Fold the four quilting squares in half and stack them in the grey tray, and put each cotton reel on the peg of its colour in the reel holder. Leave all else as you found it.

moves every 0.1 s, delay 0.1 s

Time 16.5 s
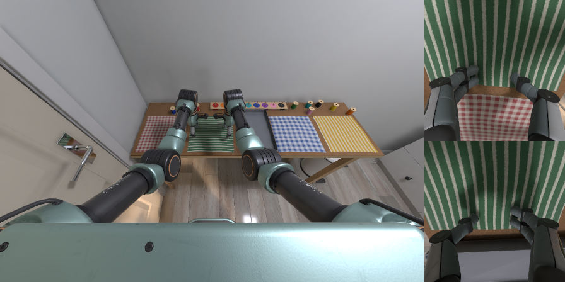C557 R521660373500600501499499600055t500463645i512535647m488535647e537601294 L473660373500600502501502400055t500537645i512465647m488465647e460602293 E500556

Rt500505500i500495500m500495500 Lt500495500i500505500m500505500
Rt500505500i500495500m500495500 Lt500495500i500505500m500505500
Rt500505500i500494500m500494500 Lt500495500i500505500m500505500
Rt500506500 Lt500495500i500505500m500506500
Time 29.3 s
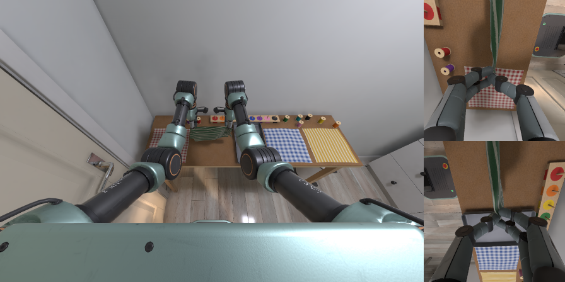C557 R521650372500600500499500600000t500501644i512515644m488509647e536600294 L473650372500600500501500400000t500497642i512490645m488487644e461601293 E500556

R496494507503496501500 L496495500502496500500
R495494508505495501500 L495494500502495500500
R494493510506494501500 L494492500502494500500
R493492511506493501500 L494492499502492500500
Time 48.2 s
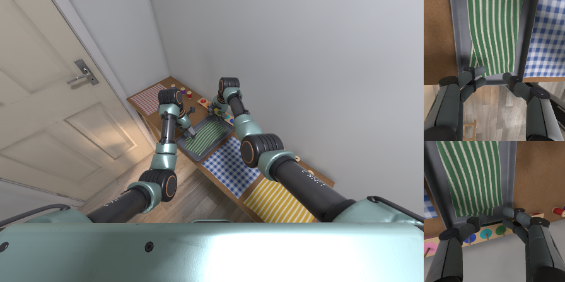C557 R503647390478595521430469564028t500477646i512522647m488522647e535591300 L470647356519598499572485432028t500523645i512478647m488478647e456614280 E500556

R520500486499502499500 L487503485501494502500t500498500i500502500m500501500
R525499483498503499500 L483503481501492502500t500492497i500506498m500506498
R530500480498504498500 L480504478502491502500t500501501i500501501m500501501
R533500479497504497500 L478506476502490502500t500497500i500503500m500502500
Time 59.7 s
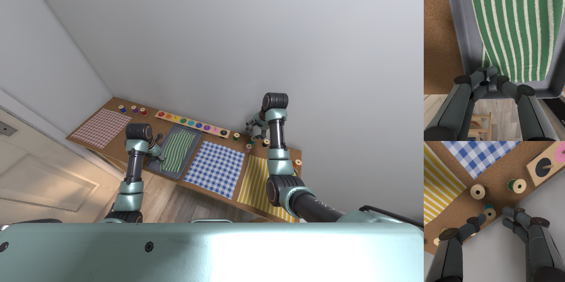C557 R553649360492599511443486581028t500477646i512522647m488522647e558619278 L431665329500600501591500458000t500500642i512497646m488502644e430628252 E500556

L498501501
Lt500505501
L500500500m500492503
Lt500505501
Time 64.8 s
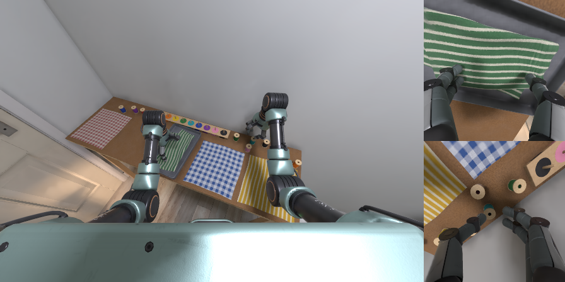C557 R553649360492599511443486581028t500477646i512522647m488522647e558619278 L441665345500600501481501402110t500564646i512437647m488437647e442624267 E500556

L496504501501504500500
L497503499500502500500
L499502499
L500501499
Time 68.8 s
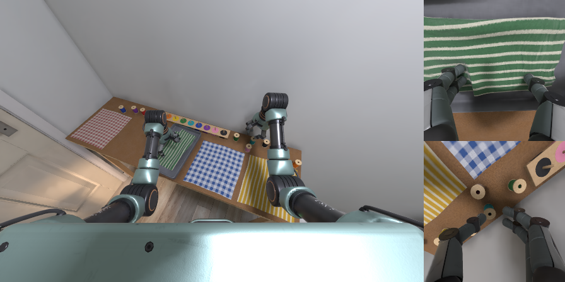C557 R553649360492599511443486581028t500477646i512522647m488522647e558619278 L440669350501600501450501414103t500562645i512441647m488442647e441622271 E500556

L501501500501503500500
L502501500501504500500
L502501500500506500500
L502500500500506500500
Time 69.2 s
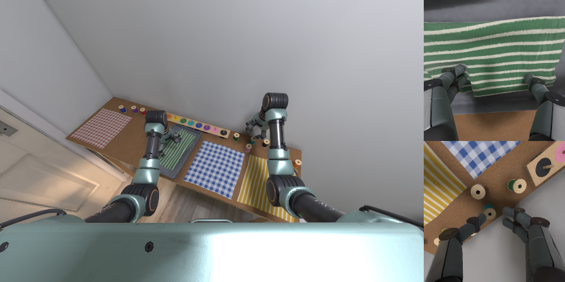C557 R553649360492599511443486581028t500477646i512522647m488522647e558619279 L441669351501600501445501416103t500563645i512441647m488442647e441622271 E500556

L503501500500506500500
L503501499500506499500
L503500499500506499500
L502500500500506500500t500497500
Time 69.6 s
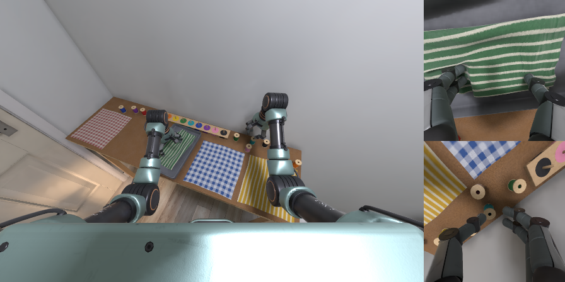C557 R553649360492599511443486581028t500477646i512522647m488522647e558619278 L442669351501600500439501421103t500562645i512442647m488442647e442622272 E500556

L502501500501506500500
L502501500501505500500
L502500499
L502500499500502500500
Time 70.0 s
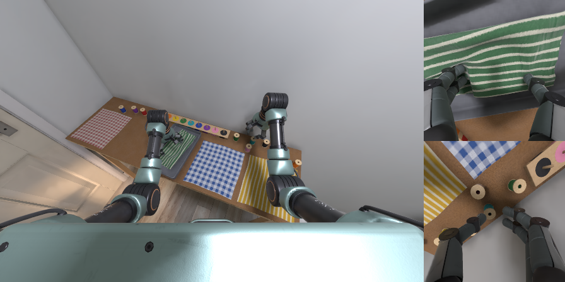C557 R553649360492599511443486581028t500477646i512522647m488522647e558619279 L443669351501600501433501426102t500561645i512442647m488443647e442622272 E500556

hold
hold
hold
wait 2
L501496499
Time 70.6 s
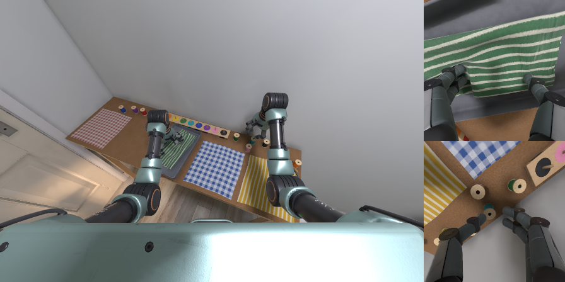C557 R553649360492599511443486581028t500477646i512522647m488522647e558619278 L443669351501600501432501427102t500561645i512442647m488443647e443622271 E500556

L501491499
L500486500
L499483500t500504500i500495500m500495500
L499482499
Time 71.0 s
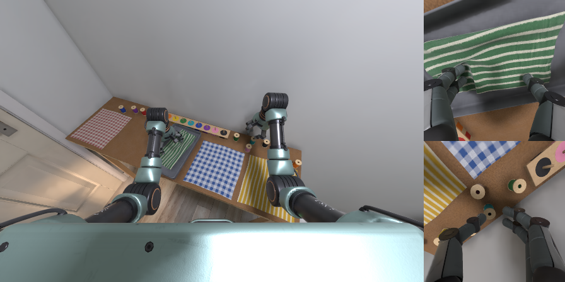C557 R553649360492599511443486581028t500477646i512522647m488522647e558619278 L443665351501600501432501427101t500560645i512442647m488442647e443622272 E500556

L500484499
L500485499m500498500
L500488499
L500493499
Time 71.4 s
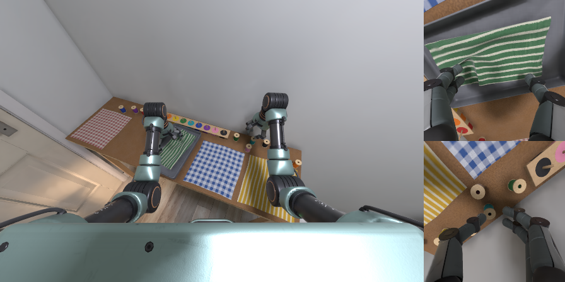C557 R553649360492599511443486581028t500477646i512522647m488522647e558619278 L443659351501600501432501427109t500564645i512437647m488438647e443621273 E500556

hold
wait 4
L500500500
hold
hold
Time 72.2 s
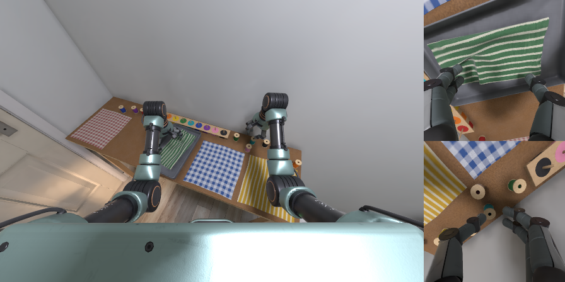C557 R553649360492599511443486581028t500477646i512522647m488522647e558619278 L443658351501600501432501427109t500564645i512437647m488437647e443621274 E500556

hold
L501498500500498500500t500490500i500508500m500508500
L502498501500496500500t500487500i500512500m500512500
L502499502500494500500i500512500m500512500
L503499502500493500500t500494500i500512500m500512500
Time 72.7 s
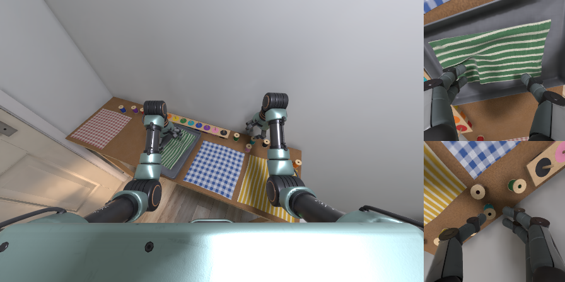C557 R553649360492599511443486581028t500477646i512522647m488522647e558619278 L444658352501600501435501424091t500554645i512446647m488446647e443620274 E500556

L503498503500491500500t500496500i500512500m500512500
L503498503500490500500t500496500i500512500m500512500
L504499504500489500500t500494500i500512500m500512500
L505499504500488500500t500492500i500511500m500511500
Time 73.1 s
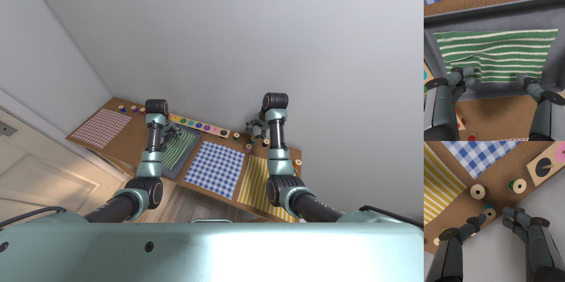C557 R553649360492599511443486581028t500477646i512522647m488522647e558619278 L445657353501600500446501416072t500549645i512459647m488459647e444619276 E500556

L505498505500487500500t500491500i500505500m500505500
L505498505500486500500t500491500i500505500m500505500
L505499505500485500500t500499500i500501500m500501500
L505499505500484500500t500494500i500507499m500507499
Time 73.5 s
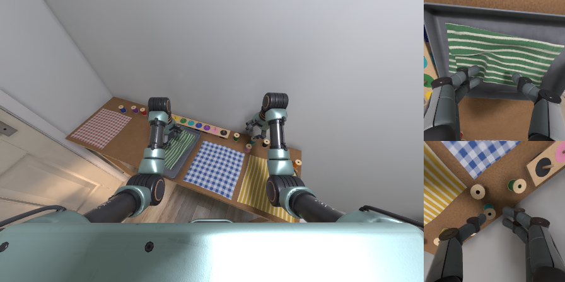C557 R553649360492599511443486581028t500477646i512522647m488522647e558619278 L447657356500600500465500406054t500539645i512467647m488467647e446618278 E500556

L505498505500484500500t500497500i500502500m500501500
L505499505500484500500t500495500
L506499505500483500500t500498500i500499500m500499500
L506499506501483500500t500491499i500506499m500506499
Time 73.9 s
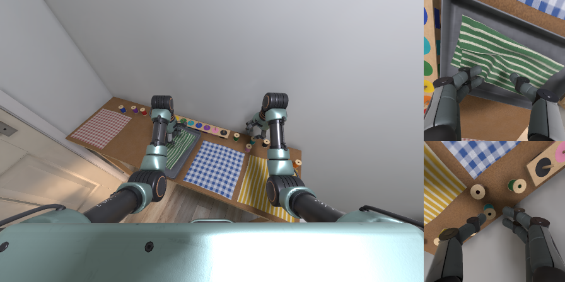C557 R553649360492599511443486581028t500477646i512522647m488522647e558619278 L449657358500600500489500401048t500535645i512470647m488469647e447616280 E500556

L505499506501482500500t500497500i500499500m500499500
L505499505500482500500m500499500
L505498505500482500500
L505499505500482500500
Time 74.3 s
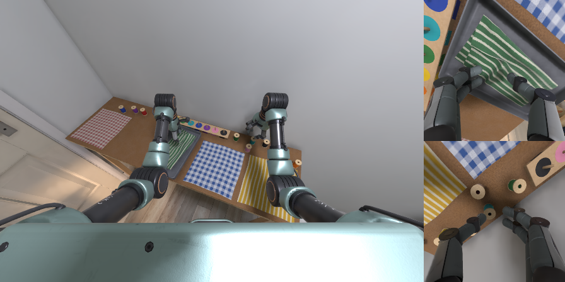C557 R553649360492599511443486581028t500477646i512522647m488522647e558619278 L452657361500600500516500401044t500531645i512470646m488470646e449614283 E500556

L505500504500482500500
L505500504500482500500
L505500505501483500500
L505501504501483500500
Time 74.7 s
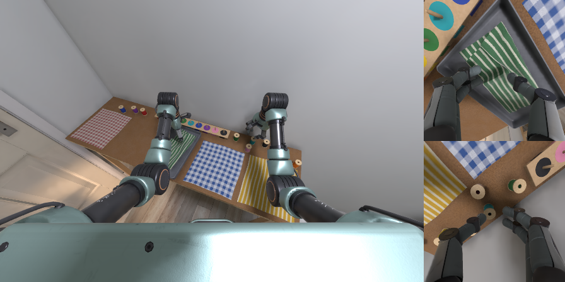C557 R553649360492599511443486581028t500477646i512522647m488522647e558619278 L454658364500600500542500409045t500532645i512469647m488470646e450612285 E500556

L504502503500484500500
L504502504500484500500
L504502504501485500500
L504503503501486500500
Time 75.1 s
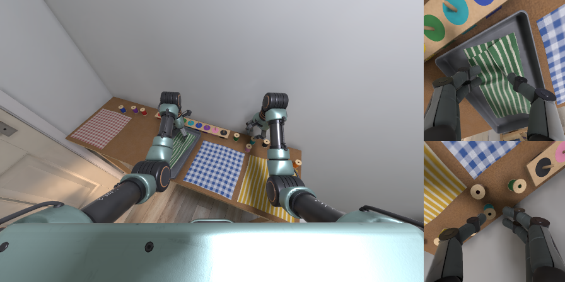C557 R553649360492599511443486581028t500477646i512522647m488522647e558619278 L456659366500600500563500422045t500532645i512469647m488470646e451610287 E500556

L503503502500487500500
L503502502500487500500
L503502502501488500500
L502502502501490500500
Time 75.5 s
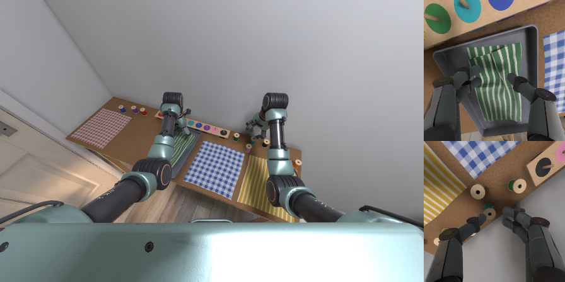C557 R553649360492599511443486581028t500477646i512522647m488522647e558619278 L457660368499600500577501436045t500532645i512469647m488470646e452609288 E500556

L502502501500491500500
L502501501500492500500
L501501500500493500500
L501500500500495500500
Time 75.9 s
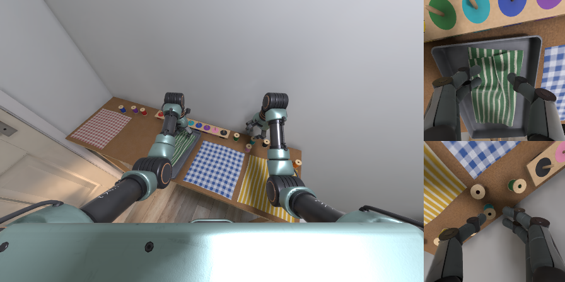C557 R553649360492599511443486581028t500477646i512522647m488522647e558619278 L458662369499600501585501447045t500532645i512469647m488470646e452608289 E500556

L500500499
hold
hold
hold
L500501499
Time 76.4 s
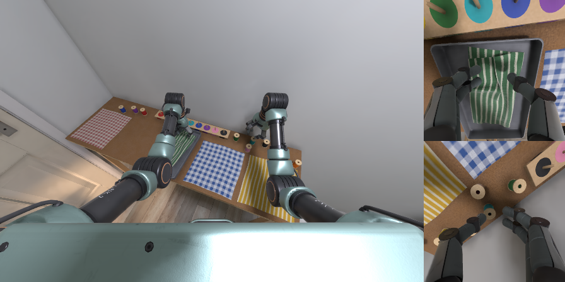C557 R553649360492599511443486581028t500477646i512522647m488522647e558619278 L458662369499600501587501450045t500532645i512469647m488470646e452608289 E500556

L500505499501499501500
L499508499
L499509499
L499507499
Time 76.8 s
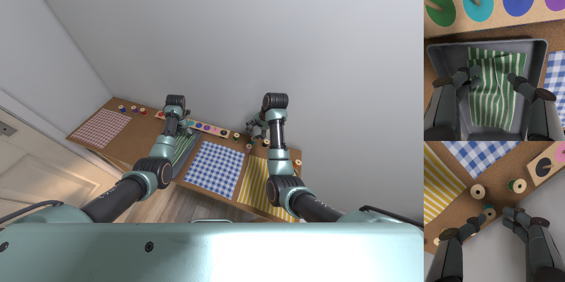C557 R553649360492599511443486581028t500477646i512522647m488522647e558619278 L458665369498600501587502451045t500532645i512469647m488470646e452608288 E500556

L500504499
L500502499
L500501499
hold
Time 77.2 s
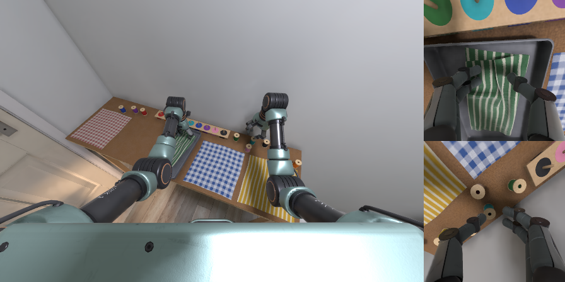C557 R553649360492599511443486581028t500477646i512522647m488522647e558619278 L458667369498600501587502451045t500532645i512469647m488470646e452608288 E500556

L500501499
hold
L500501499
L499501499
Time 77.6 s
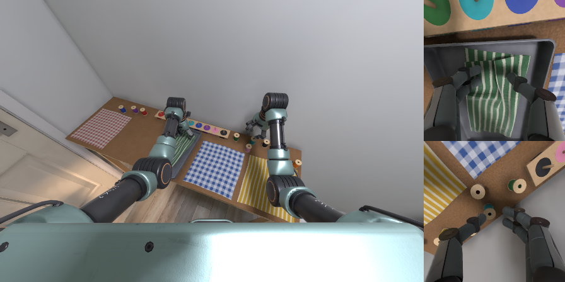C557 R553649360492599511443486581028t500477646i512522647m488522647e558619278 L458668369498600501587502451045t500532645i512469647m488470646e452608289 E500556

L499501499
L500501499
L500501499
hold
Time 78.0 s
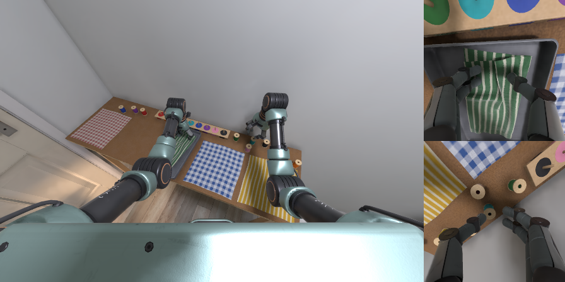C557 R553649360492599511443486581028t500477646i512522647m488522647e558619278 L458669369498600501587502451045t500531645i512469647m488470646e452608289 E500556

L500501498t500501500
hold
L500501499
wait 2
Lt500511501i500490500m500491500
L501501499500502501500t500516500i500486499m500489500
L501501499500503501500t500517500i500486499m500490500
L502501499500504500500t500514500i500495500
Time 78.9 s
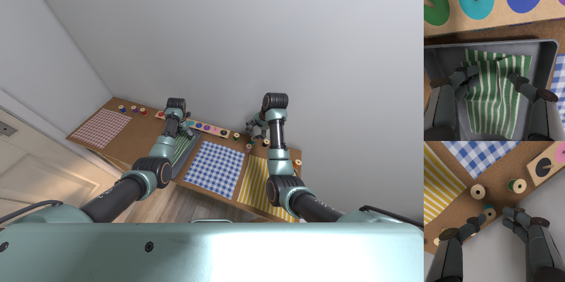C557 R553649360492599511443486581028t500477646i512522647m488522647e558619278 L458669369498600501586502450057t500537645i512462647m488464646e452608289 E500556

L503501499500505500500t500510500
L503501499500505500500i500502501
L504501499500506500500t500498500i500502500m500502500
L504501499500506500500t500490500i500505500m500506500
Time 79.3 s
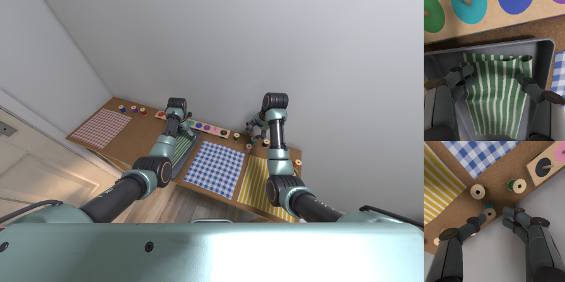C557 R553649360492599511443486581028t500477646i512522647m488522647e558619278 L459669370499600501583502444073t500548645i512457646m488459646e452607289 E500556

L503501500500506501500t500485499i500509499m500510499
L502501500500505501500t500486499i500509499m500510499
L501501500500504500500
L500500500500503500500i500504500m500505500
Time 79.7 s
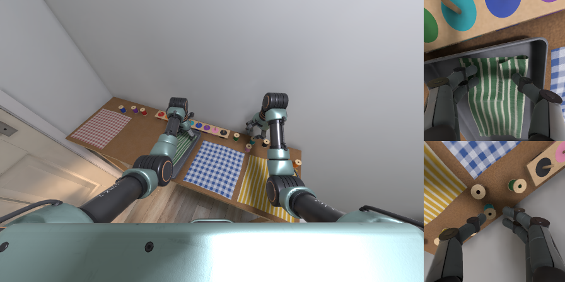C557 R553649360492599511443486581028t500477646i512522647m488522647e558619278 L461669370498600501578502437055t500538645i512464646m488467646e453607290 E500556

L499500500500502501500t500496501
Lt500498501i500502501
L500500499501501500500
hold
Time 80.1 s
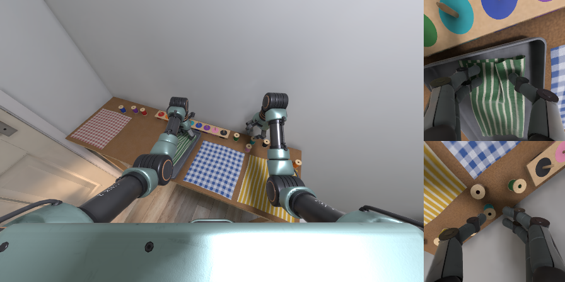C557 R553649360492599511443486581028t500477646i512522647m488522647e558619278 L461669370498600501576502435047t500534645i512468646m488471646e453606291 E500556

Li500501500m500500501
L499501499
L499498499
L499493499
L499487499
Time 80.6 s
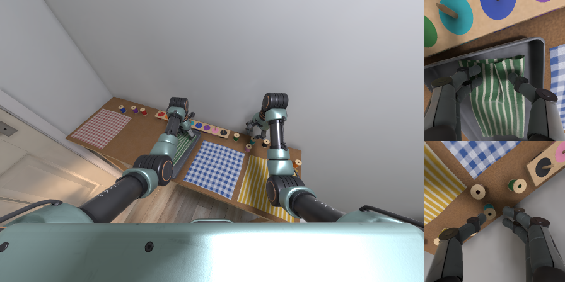C557 R553649360492599511443486581028t500477646i512522647m488522647e558619278 L461669370499600501575502434046t500533645i512468646m488471647e453606290 E500556

L500481498t500503500i500497500m500494500
L500478497t500511500i500489500m500487500
L500479496i500490500
L498482493
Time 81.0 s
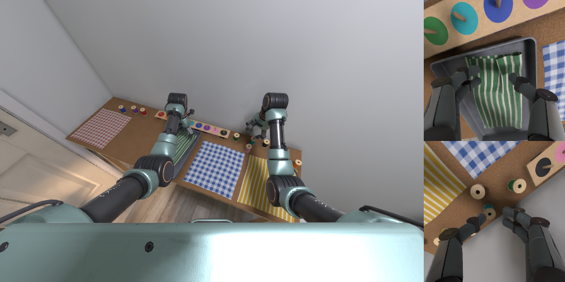C557 R553649360492599511443486581028t500477646i512522647m488522647e558619278 L461662370498600502575502434052t500536645i512465646m488467647e454607289 E500556

L495484487
L494488484
L495491486m500499500
L496494490
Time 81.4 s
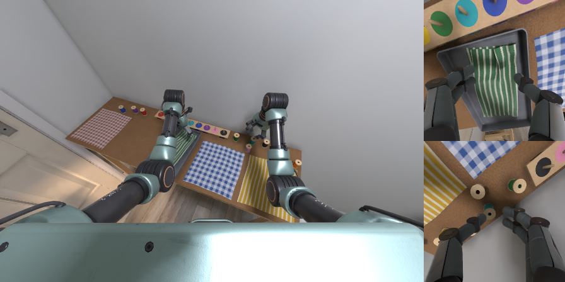C557 R553649360492599511443486581028t500477646i512522647m488522647e558619278 L459655366499600502575502434067t500543645i512459646m488459647e454610286 E500556

L498498494
hold
hold
hold
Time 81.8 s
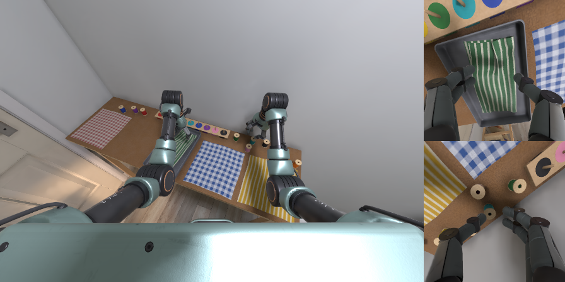C557 R553649360492599511443486581028t500477646i512522647m488522647e558619278 L458654363498600502575502434067t500543645i512459646m488458647e454612284 E500556

R499499499500502500500t500492500i500508500m500508500 L502498500500502500500t500495500i500505500m500505500
R497499499500504500500t500486500i500514500m500514500 L504498501500504500500
R496499499499505501500 L506497502500506500500t500495500i500505500m500505500
R496498498499506501500 L507497502500508499500t500495500i500504500m500504500
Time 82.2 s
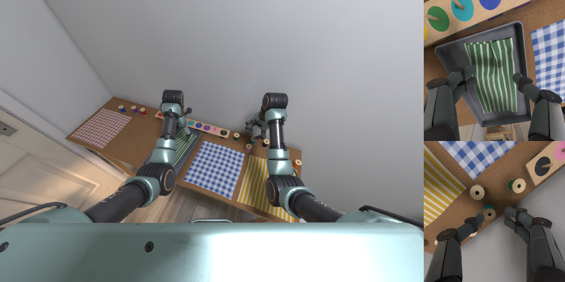C557 R552649360492599512445486582040t500471646i512528647m488528647e558619278 L459654363498600501573502432061t500540645i512462646m488461647e455611285 E500556

R495498498499507501500 L508497503500510499500t500498500i500501500m500501500
R494498498499509501500 L509497503500511499500
R493498498498510501500 L510496504500512499500
R493498499498511502500 L511496504500513499500
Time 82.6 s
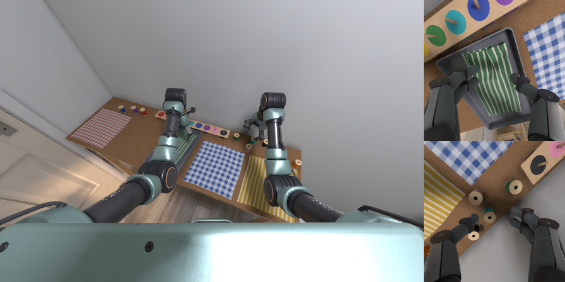C557 R550648359492599511455487588055t500464646i512536647m488535647e556618278 L463653365500600501563501422055t500536645i512464646m488464647e456609286 E500556

R493498499498512502500 L513496504500514499500
R493498498499512502500 L513496505501515499500
R492498498499512502500 L513496505501516499500
R491498498498513501500 L514496505500516499500
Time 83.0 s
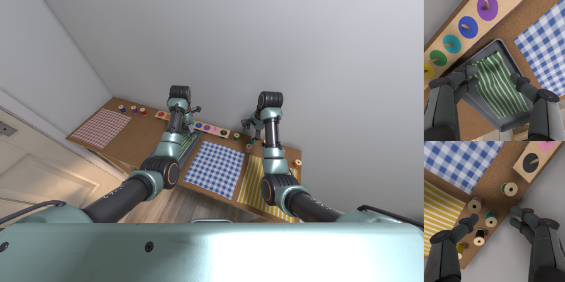C557 R547648359491599509471488595055t500463646i512536647m488535647e554618279 L468652368501600501546501411055t500537645i512464646m488464647e459607288 E500556

R491498498498513501500 L514495505500516499500
R491498498498513502500 L514495505500517498500
R491498498498513502500 L514495506500517498500
R491497498498514502500 L514496506500517499500
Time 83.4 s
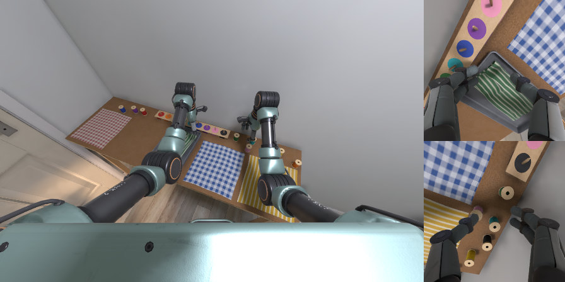C557 R543648358490599508491491599055t500463646i512536647m488535647e551618279 L474650370504600501522500402055t500537645i512464646m488464647e461602292 E500556

R491497498498514502500 L514496505501516499500
R491498498498513502500 L514495505501516499500
R492498498498512502500 L514495505500516499500
R492498498498512502500 L513495505500515498500
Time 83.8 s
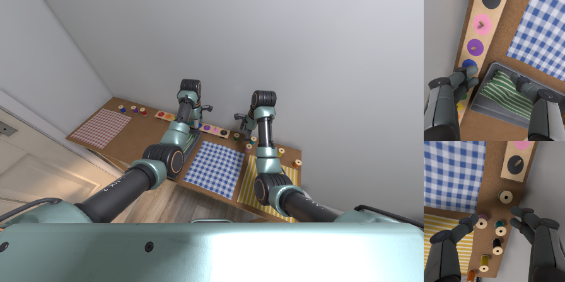C557 R539647358489599507512494599055t500463646i512536647m488535647e548617279 L481649373505600500497500400055t500537645i512464646m488464647e463597295 E500556

R492498498498512502500 L512496504500514498500
R493498498499511501500 L511496504500514499500
R494498498499510501500 L510496503501512499500
R494498498499509501500 L510496503501511499500
